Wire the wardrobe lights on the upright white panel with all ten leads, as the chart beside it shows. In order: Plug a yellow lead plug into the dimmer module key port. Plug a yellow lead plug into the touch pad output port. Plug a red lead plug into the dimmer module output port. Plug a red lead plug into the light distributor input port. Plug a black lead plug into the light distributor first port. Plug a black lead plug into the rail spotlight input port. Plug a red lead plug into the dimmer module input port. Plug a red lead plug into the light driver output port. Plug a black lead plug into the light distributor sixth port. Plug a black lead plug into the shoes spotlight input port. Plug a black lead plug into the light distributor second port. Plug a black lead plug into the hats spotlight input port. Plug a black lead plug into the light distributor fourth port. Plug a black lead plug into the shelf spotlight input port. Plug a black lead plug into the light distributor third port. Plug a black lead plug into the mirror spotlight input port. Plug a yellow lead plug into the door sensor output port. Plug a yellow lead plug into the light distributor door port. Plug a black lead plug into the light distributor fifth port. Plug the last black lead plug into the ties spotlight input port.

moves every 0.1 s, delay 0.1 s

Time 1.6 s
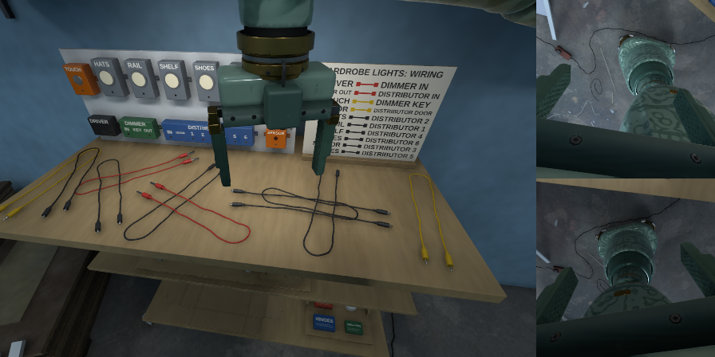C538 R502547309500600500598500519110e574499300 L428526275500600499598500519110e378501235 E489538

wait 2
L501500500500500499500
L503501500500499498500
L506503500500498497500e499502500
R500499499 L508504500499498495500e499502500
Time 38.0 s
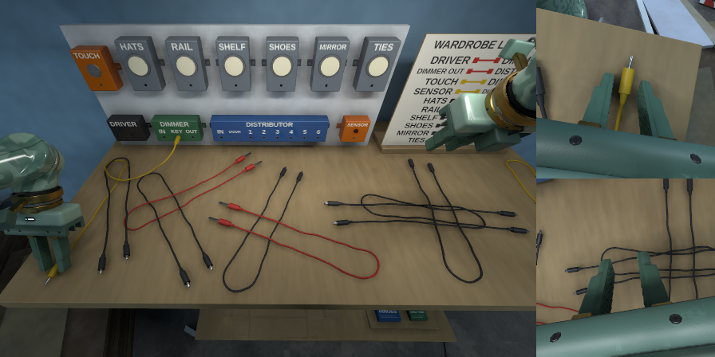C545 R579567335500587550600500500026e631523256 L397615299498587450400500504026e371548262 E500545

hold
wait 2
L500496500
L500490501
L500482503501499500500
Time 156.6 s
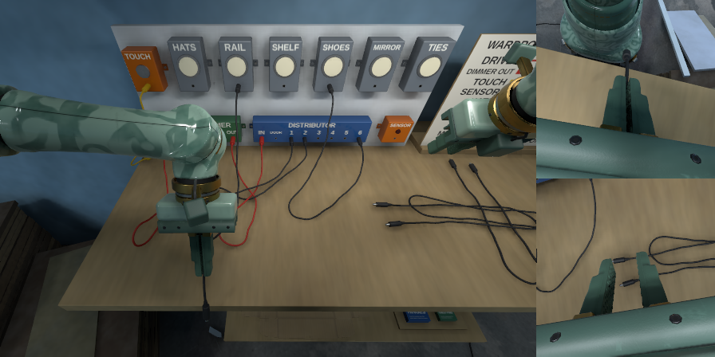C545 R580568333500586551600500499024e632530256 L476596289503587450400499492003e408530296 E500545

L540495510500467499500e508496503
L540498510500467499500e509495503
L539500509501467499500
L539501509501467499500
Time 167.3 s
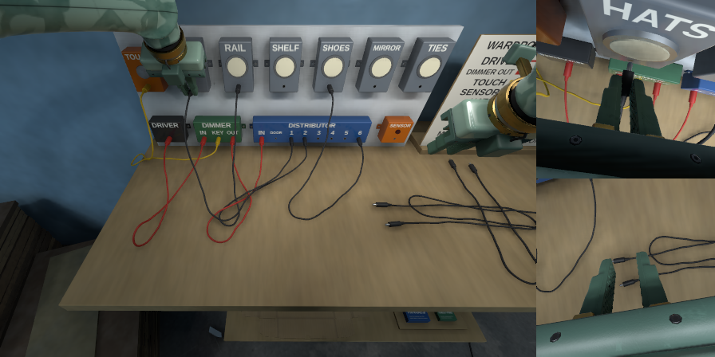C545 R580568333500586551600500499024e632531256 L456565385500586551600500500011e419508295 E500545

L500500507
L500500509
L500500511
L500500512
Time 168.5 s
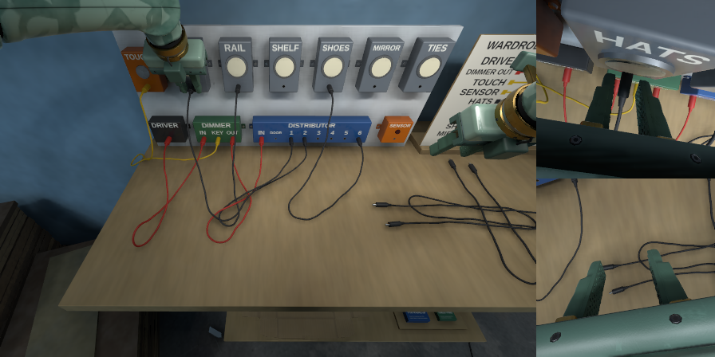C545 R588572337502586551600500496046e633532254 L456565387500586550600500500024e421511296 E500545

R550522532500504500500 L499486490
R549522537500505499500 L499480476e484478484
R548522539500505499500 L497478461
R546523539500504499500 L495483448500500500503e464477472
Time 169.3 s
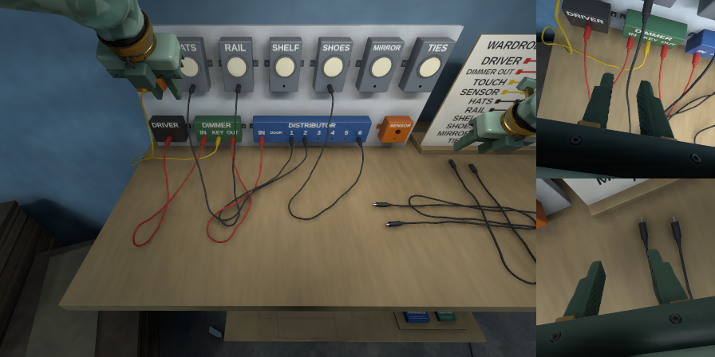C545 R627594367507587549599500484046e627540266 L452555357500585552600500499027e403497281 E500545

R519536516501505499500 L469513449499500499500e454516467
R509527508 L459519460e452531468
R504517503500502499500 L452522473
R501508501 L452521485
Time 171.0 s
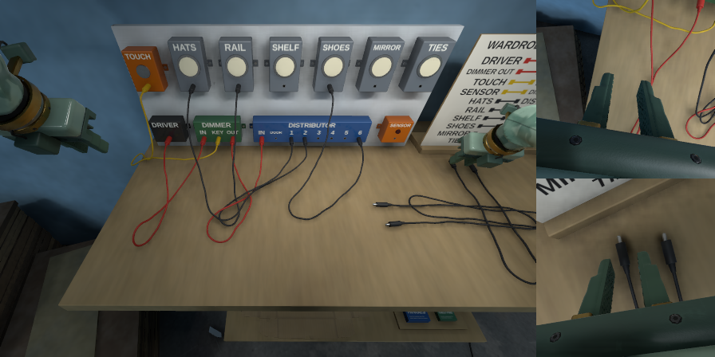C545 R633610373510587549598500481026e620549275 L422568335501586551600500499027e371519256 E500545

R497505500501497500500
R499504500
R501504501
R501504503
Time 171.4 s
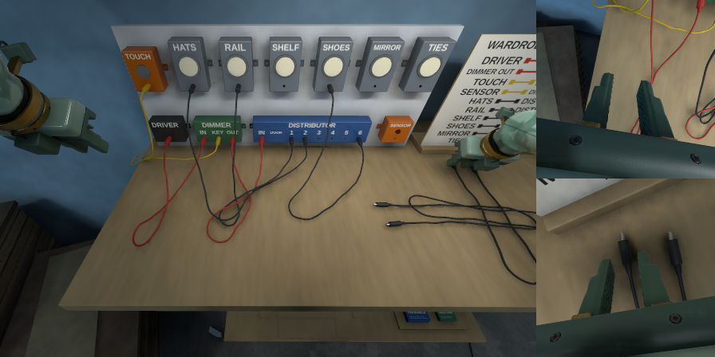C545 R633613373508586550599500484026e620550275 L422568335501586551600500499027e371519256 E500545

R501504504
R501503504
R502503504
R502503504
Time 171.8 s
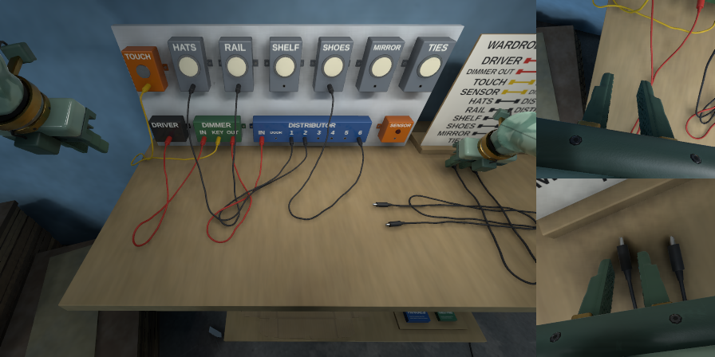C545 R633615375508586550599500484026e617551277 L422568335501586551600500499027e371519256 E500545

R500499500
hold
hold
hold
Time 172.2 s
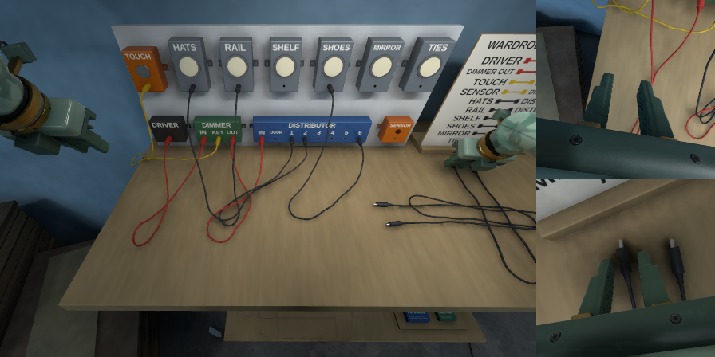C545 R633615375508586550599500484026e617552278 L422568335501586551600500499027e371519256 E500545

hold
hold
R500500499500500500474
hold
hold
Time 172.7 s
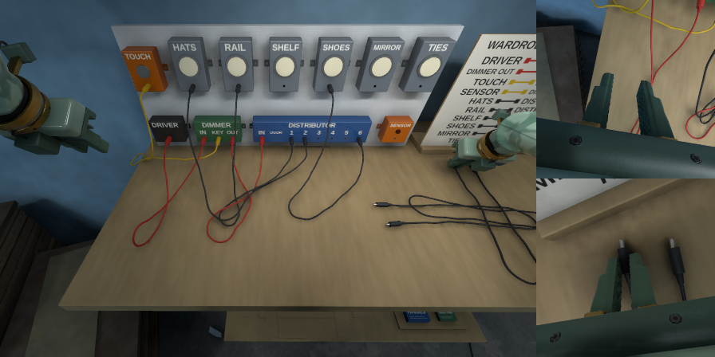C545 R633615375508586550599500484011e617552278 L422568335501586551600500499027e371519256 E500545

R500499500
hold
hold
R499498499
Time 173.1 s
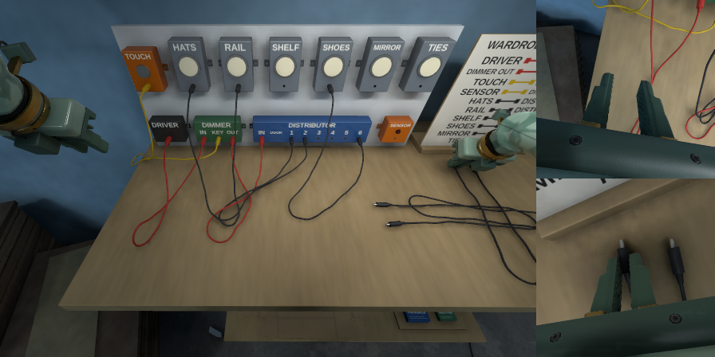C545 R633615375508586550599500484011e617552278 L422568335501586551600500499027e371519256 E500545

R498492498
R496483496
R487473487
R475467476
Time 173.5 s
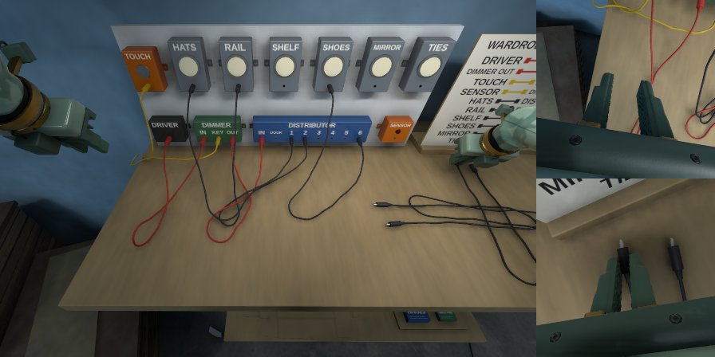C545 R632610374508586550599500484011e619550276 L422568335501586551600500499027e371519256 E500545

R464467466499499500500
R457472461499498501500
R453478458499497501500
R452482457499497501500
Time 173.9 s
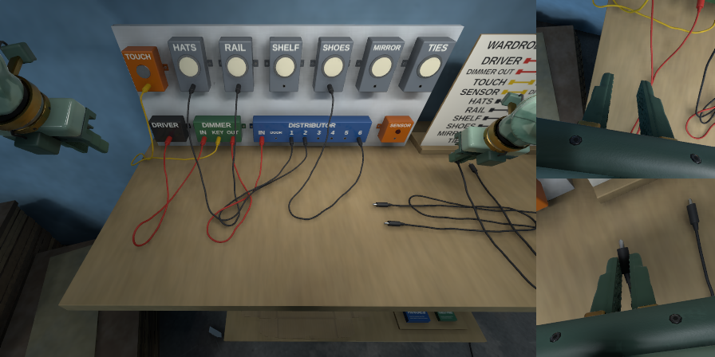C545 R617598360508586551599500485011e629543264 L422568335501586551600500499027e371519256 E500545

R451484457499497501500
R449486458
R447488459498498501500e503492494
R445489463498497501500
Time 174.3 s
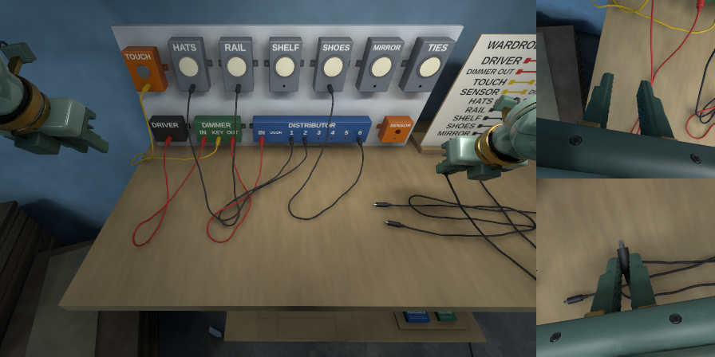C545 R596591342506586551599500488011e633540255 L422568335501586551600500499027e371519256 E500545

R442492472499497500500
R440495485499497500500
R445501510
R453506535499498501500
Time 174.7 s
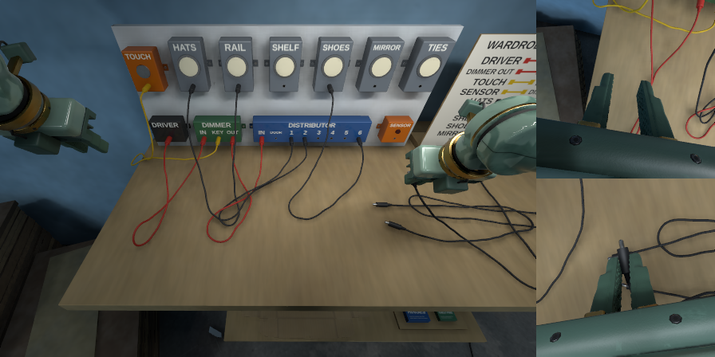C545 R575588333505586550600499491011e630538261 L422568335500586551600500499027e371519256 E500545

R463510552500497501500
R472511558e462505541
R480511561501497500500
R486511560
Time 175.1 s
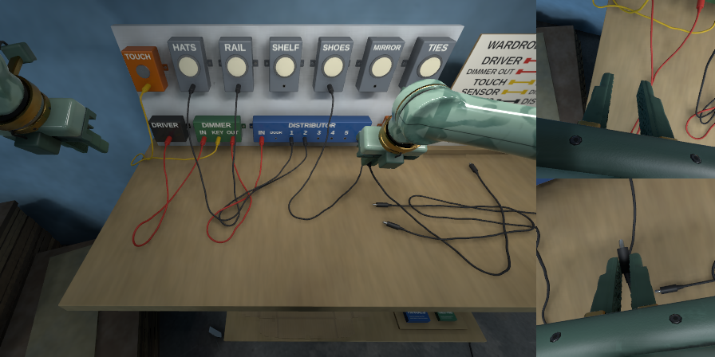C545 R558592355503587549600500495011e615539281 L422568335500586551600500499027e371519256 E500545

R491510554501498500500
R496508545501498500500
R499505532501498500500
R500503519
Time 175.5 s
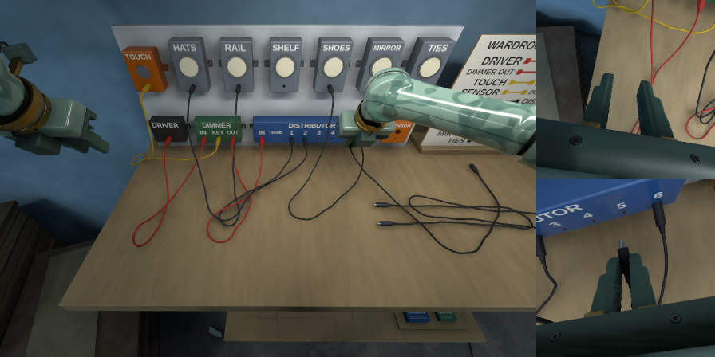C545 R555596375502587549600499497011e600543292 L422569335500586551600500499027e371519256 E500545

R501502509501499500500
hold
hold
hold
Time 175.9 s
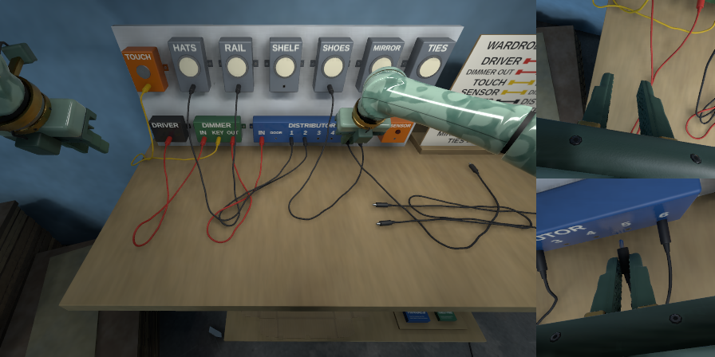C545 R555597380501587550600499499011e597545294 L422569335501586551600500499027e371519256 E500545

hold
hold
hold
hold
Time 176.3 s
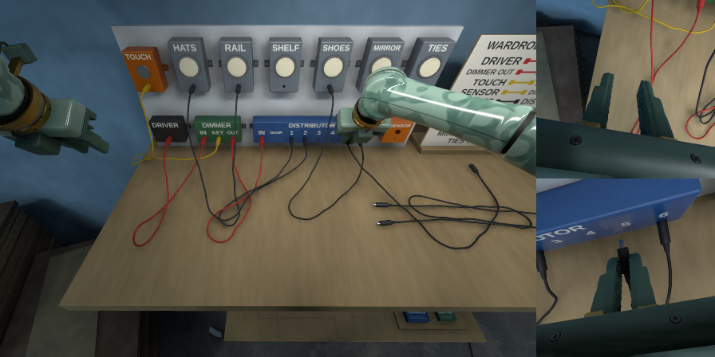C545 R555597380501587550600499499011e597545294 L422569335501586551600500499027e371519256 E500545

hold
R495500500501500500500
R489502500502500501500
R484507500503500501500
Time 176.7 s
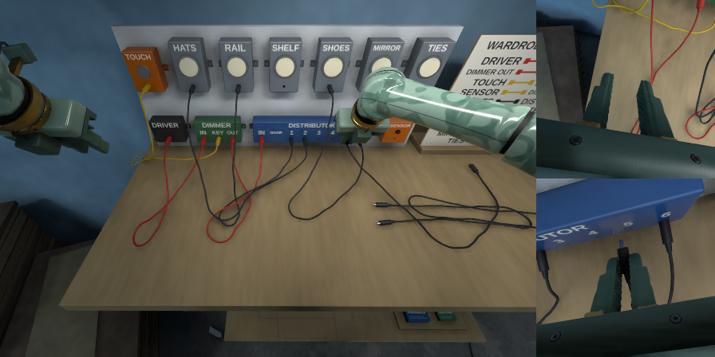C545 R553598380501586550600500499011e596545294 L422569335501586551600500499027e371519256 E500545

R484511501503500500500
R488512503503500500500
R492510505
R497506506
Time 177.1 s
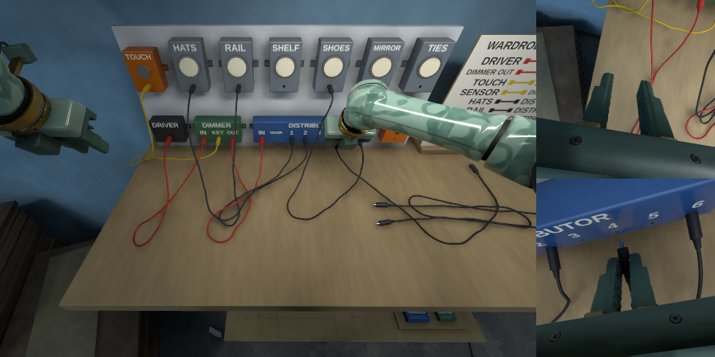C545 R548602381500584554600500499011e593547295 L422569335501586551600500499027e371519256 E500545

R499502506
R500500506
R501499506501500500500
R501499507
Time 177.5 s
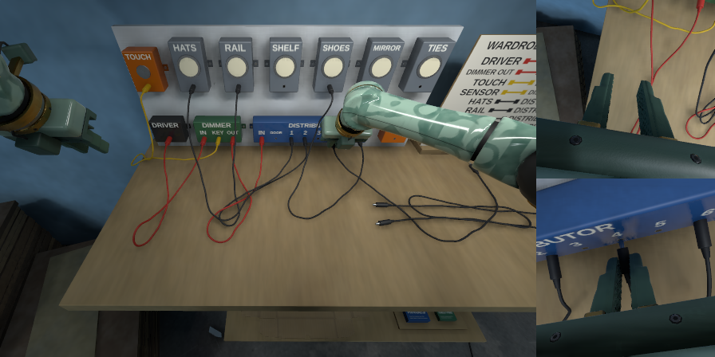C545 R547603384500584554600500499011e590549297 L422569335501586551600500499027e371519256 E500545

R501500509
R501500511
R501500512
hold
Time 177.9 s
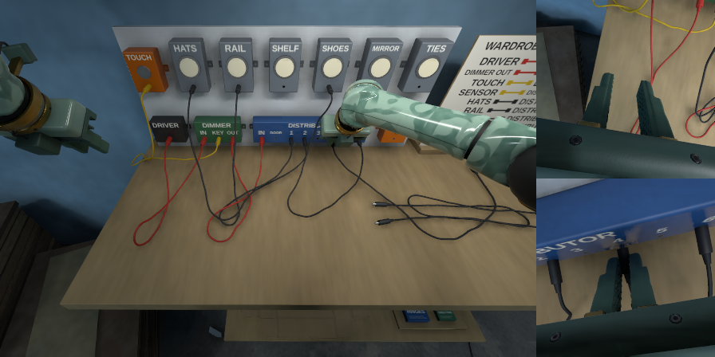C545 R547603387500585553600500500011e588549298 L422568335501586552600500499027e371519257 E500545

R501500509
hold
hold
hold
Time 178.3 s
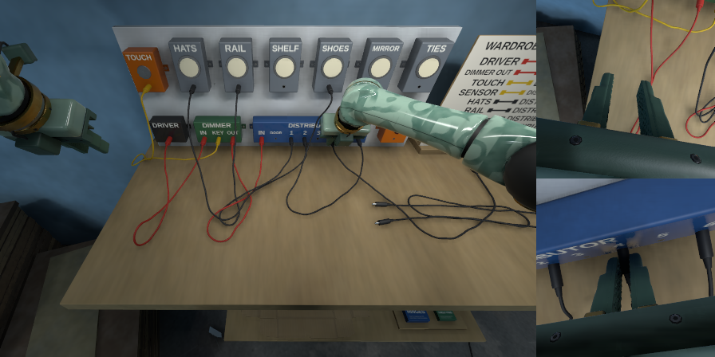C545 R547603387500585553600500499011e587549299 L422568335501586552600500499027e371519257 E500545

hold
hold
R500499504
R500499501502500500513
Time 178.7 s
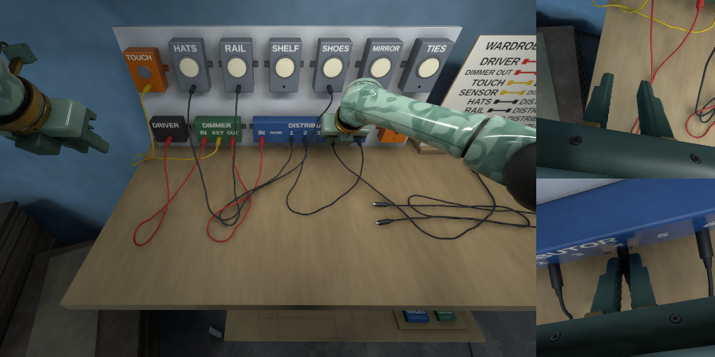C545 R547603387500585553600500499011e587549299 L422568335501586552600500499027e371519257 E500545

R500499500
hold
hold
R500498499
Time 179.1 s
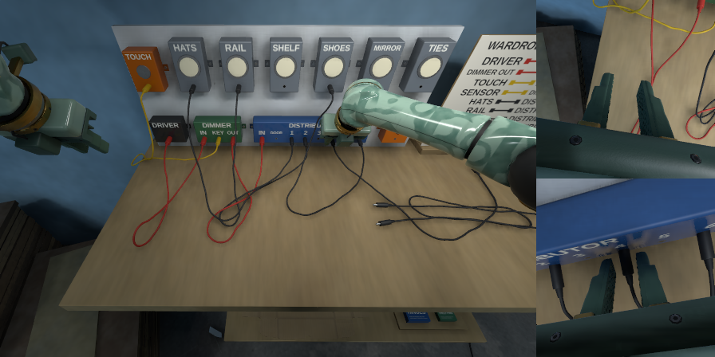C545 R547603386500584554600500499024e588549297 L422569335501586551600500499027e371519256 E500545

R500493496
R500486490e511489497
R501479474
R503476459500500500522
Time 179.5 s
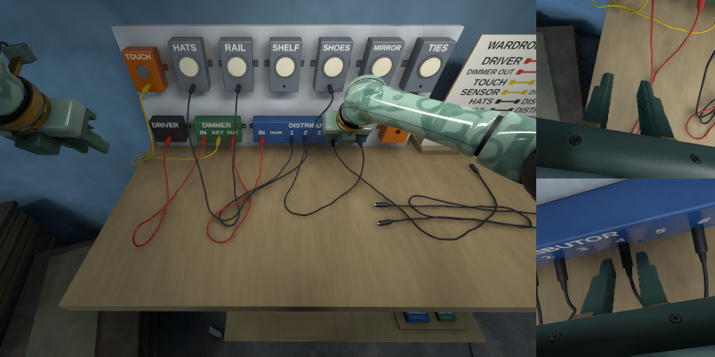C545 R547600384500584554600500499024e591547297 L422569335501586551600500499027e371519256 E500545

R506479447499501500500
R510485440
R515491437499502500500
R521495438499502500500e538490469
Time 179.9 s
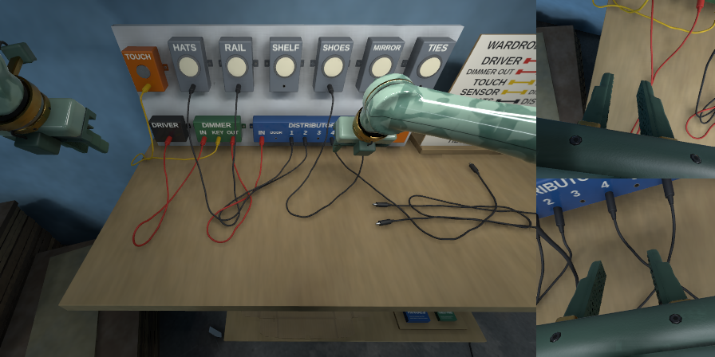C545 R550591361501584555600500498046e606541289 L422568335501586551600500499027e371519256 E500545

R530497442498502500500
R539499449498502500500
R551500466498503500500
R560501485
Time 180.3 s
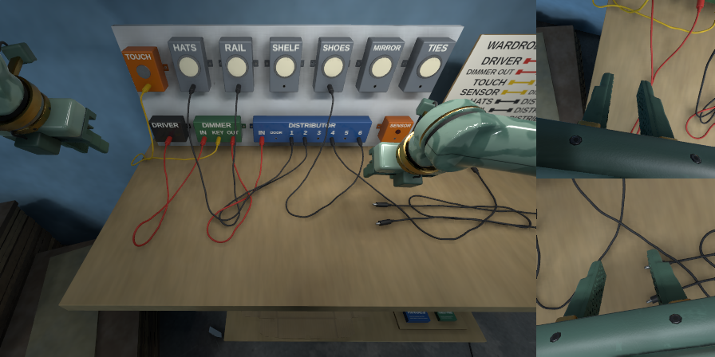C545 R564590338502584554600501495046e623539273 L422568335501586551600500499027e371519256 E500545

R564501502499502499500
R564502513499502499500
R562502521500503499500
R561502525500503499500
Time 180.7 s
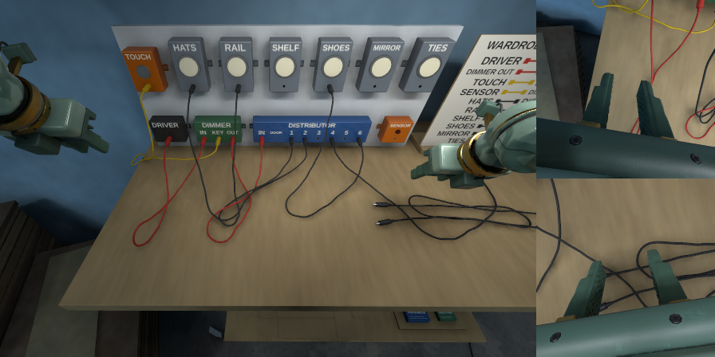C545 R590591340504585553600501492046e633540256 L422568335501586551600500499027e371519256 E500545

R560502527500503499500
R560504528
R559507529500502500500e496500510
R557509530500503500500
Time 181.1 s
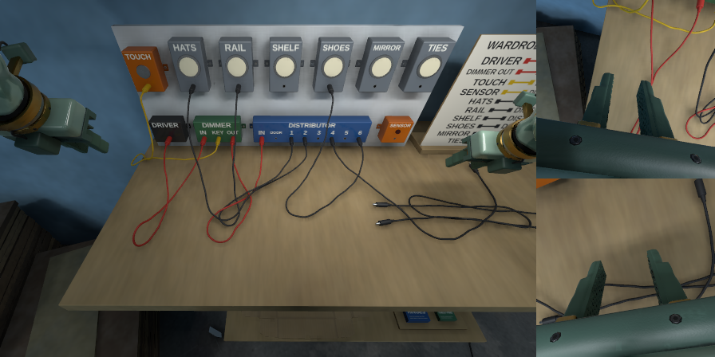C545 R615593352505585552599500489046e634541253 L422568335501586551600500499027e371519256 E500545

R555513530500503499500
R552519528500503499500
R542525523500503499500
R530528516
